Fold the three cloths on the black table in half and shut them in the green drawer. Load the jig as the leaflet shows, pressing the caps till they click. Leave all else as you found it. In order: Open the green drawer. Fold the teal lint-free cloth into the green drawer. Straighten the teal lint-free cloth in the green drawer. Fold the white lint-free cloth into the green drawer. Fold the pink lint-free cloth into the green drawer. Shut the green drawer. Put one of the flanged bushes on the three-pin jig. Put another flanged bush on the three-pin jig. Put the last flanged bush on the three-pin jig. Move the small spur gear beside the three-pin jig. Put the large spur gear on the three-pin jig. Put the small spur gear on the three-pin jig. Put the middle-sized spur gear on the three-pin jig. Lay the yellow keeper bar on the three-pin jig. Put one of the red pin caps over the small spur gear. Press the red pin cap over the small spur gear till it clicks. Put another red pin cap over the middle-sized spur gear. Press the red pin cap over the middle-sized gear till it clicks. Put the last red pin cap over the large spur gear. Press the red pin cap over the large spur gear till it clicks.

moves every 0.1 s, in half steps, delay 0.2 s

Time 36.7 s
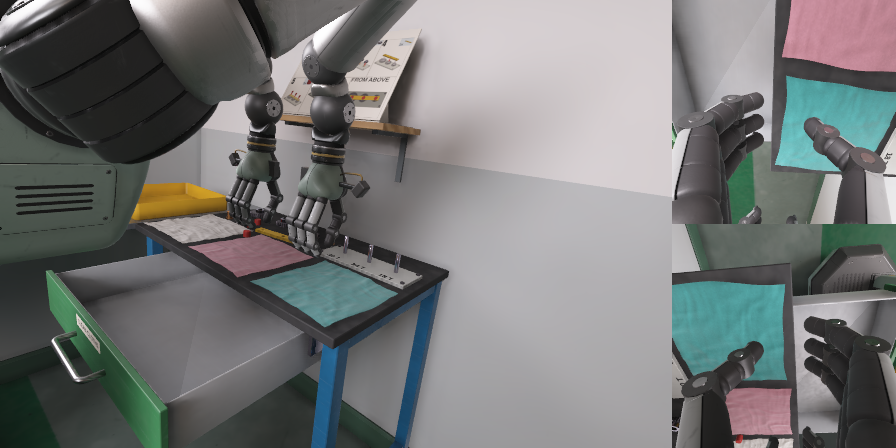C515 R500549404500600500436500423040t500470645i523528647m500528647r477528647e526440342 L464549435499600500564500577040t500529645i523472647m500472647r477472647e400446459

hold
hold
hold
hold
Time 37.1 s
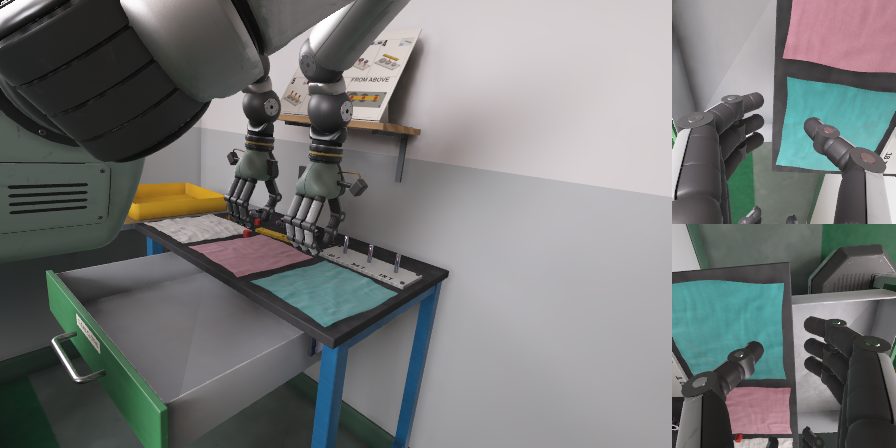C515 R499549404500600500436500423040t500470645i523528647m500528647r477528647e525440343 L463549434500600501564500577040t500529645i523472647m500472647r477472647e400446459

hold
hold
E493503
E475513
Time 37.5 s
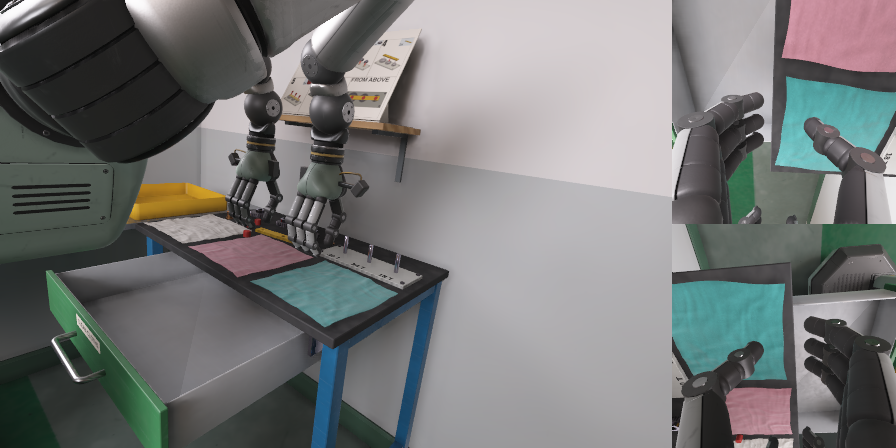C515 R499549404500600500436500423040t500470645i523528647m500528647r477528647e526440343 L463549435500600501564500577040t500529645i523472647m500472647r477472647e400446459

E458523
E455525
E469517
hold
